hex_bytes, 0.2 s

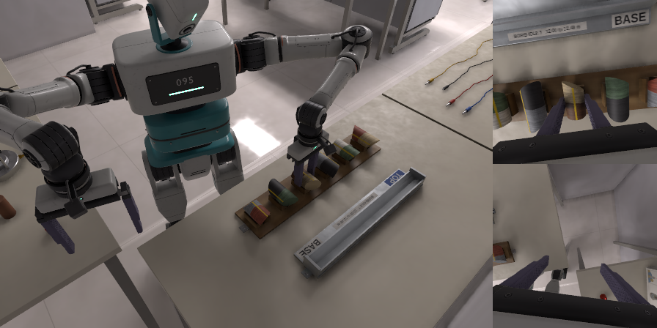R -313 615 388, 0 100 0, -94 0 -34, 128. L 165 827 729, 2 100 2, -76 3 -65, 47. Base. Camera 874, -2 72 69, 100 3 0

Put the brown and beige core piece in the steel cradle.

8008008008008008000007FE7F68027F7801805B59800800800
